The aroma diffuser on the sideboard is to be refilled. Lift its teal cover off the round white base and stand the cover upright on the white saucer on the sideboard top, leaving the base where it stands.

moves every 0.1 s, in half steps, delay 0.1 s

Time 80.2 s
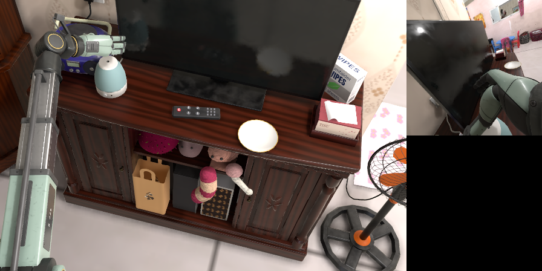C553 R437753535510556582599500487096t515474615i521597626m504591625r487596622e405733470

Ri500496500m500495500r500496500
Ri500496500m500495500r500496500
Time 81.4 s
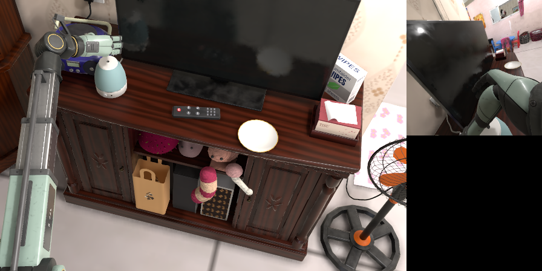C553 R437753535510556582599500487083t515481619i521583626m504573625r488580622e405733470

Rt500505503i500495500m500495500r500495500
Rt500506503i500495500m500495500r500494500
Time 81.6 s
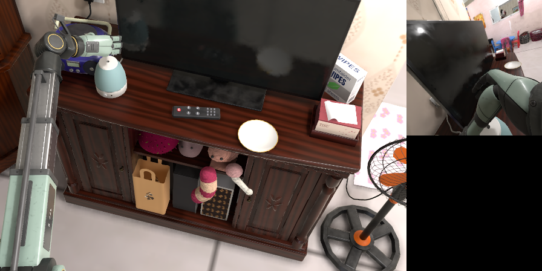C553 R437753535510556582599500487079t515482620i521581626m504570625r488577622e405733470

Rt500506503i500495500m500495500r500494500
Rt500507502i500494500m500495500r500494500
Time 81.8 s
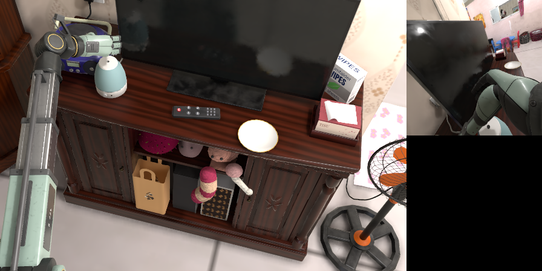C553 R437753535510556582599500487071t515486622i521578626m504567625r488573622e405733470

Ri500494500m500495500r500494500
Rt500505502i500494500m500495500r500494500
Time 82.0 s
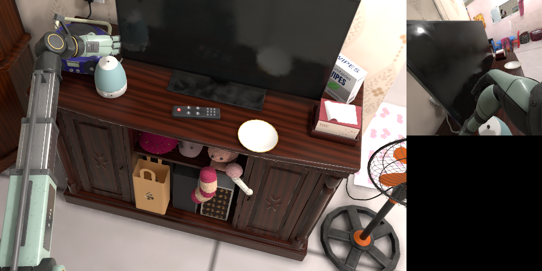C553 R437753535510556582599500487065t515489623i521574626m504564625r488569622e405733470

Rt500506501i500494500m500495500r500494500
Rt500506501i500494500m500495500r500494500
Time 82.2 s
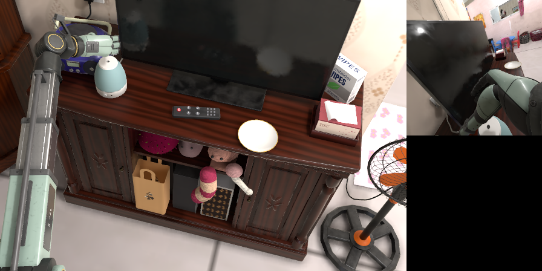C553 R437753535510556582599500487060t515492624i521571626m504561626r488566622e405733470

Rt500504500i500494500m500495500r500494500
Rt500502500i500494500m500495500r500494500
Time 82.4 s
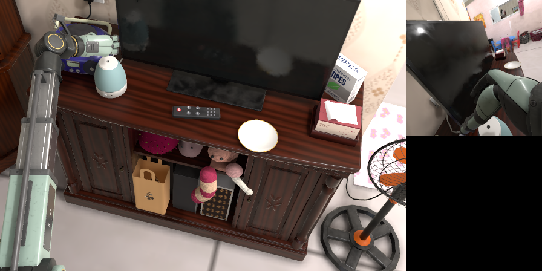C553 R437753535510556582599500487052t515496625i521567626m504558626r488563622e405733470

Rt500502500i500493500m500494500r500494500
Rt500503500i500493500r500494500
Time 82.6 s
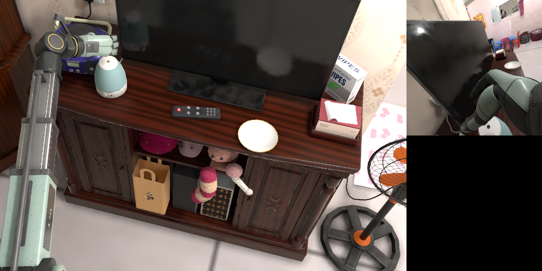C553 R437753535510556582599500487046t515498625i521563626m504554626r488558622e405733470

Ri500493500r500494499
Rt500502499i500493499
